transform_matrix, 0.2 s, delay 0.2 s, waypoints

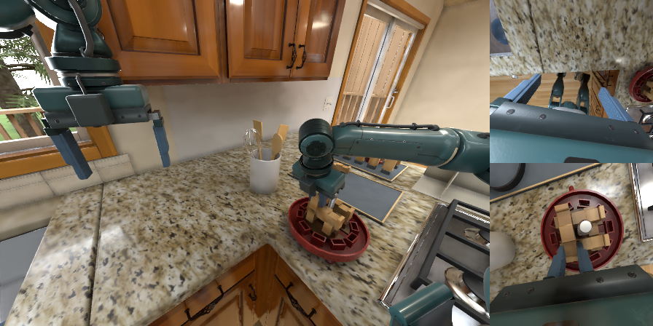R 385 -330 130, 10 -35 -93, -96 -29 1, 21. L 408 85 301, 0 0 -100, 0 -100 0, 110. Base. Camera 116 -29 435, 83 -28 -48, -31 -95 0
right matrix: 0.271 -0.958 0.098 0.385 -0.891 -0.288 -0.350 -0.330 0.363 0.007 -0.932 0.130; gripper: 0.021
left matrix: 1.000 0.002 0.000 0.408 0.002 -1.000 -0.001 0.085 0.000 0.001 -1.000 0.301; gripper: 0.110
base: 0.000 0.000 0.000

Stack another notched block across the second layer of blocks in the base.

right matrix: 0.270 -0.958 0.098 0.385 -0.892 -0.287 -0.349 -0.330 0.363 0.007 -0.932 0.127; gripper: 0.011
left matrix: 1.000 0.001 0.000 0.408 0.001 -1.000 -0.001 0.085 0.000 0.001 -1.000 0.301
